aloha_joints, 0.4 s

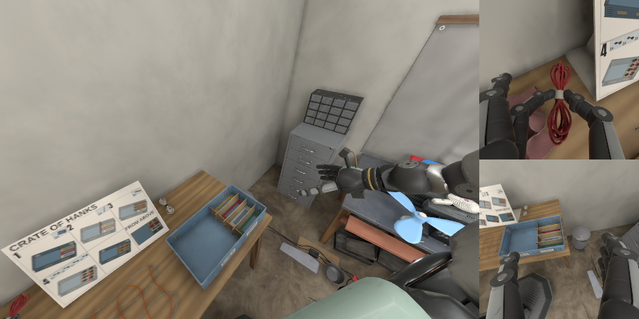R joints -4 146 -63 139 41 12 -173, 400 -393 407, 68 38 -62, 43 -90 -8, 126, tips 0 -75 145, 23 74 147, 0 74 147, -23 74 147. L joints -32 41 33 84 -34 -4 122, 432 649 98, 77 7 -63, -1 -99 -13, 10, tips 0 15 144, 23 -80 144, 0 -13 146, -23 -90 139. Torso joints 878. Base. Camera 133 -27 815, 73 -26 -64, -33 -94 0
[-0.553, 0.721, 0.572, 1.471, -0.598, -0.062, 2.122, 0.08, 0.000, 0.015, 0.144, 0.023, -0.080, 0.144, 0.000, -0.013, 0.146, -0.023, -0.090, 0.139, -0.064, 2.556, -1.098, 2.427, 0.715, 0.210, -3.011, 1.00, 0.000, -0.075, 0.145, 0.023, 0.074, 0.147, 0.000, 0.074, 0.147, -0.023, 0.074, 0.147, 0.878, 0.000, 0.000, 0.000]

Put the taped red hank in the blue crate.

[-0.782, 0.623, 0.742, 1.704, -0.644, -0.036, 2.158, 0.00, 0.000, 0.003, 0.139, 0.023, -0.078, 0.145, 0.000, 0.005, 0.138, -0.023, -0.083, 0.143, -0.067, 2.556, -1.092, 2.426, 0.712, 0.207, -3.008, 1.00, 0.000, -0.075, 0.145, 0.023, 0.074, 0.147, 0.000, 0.074, 0.147, -0.023, 0.074, 0.147, 0.878, 0.000, 0.000, 0.000]
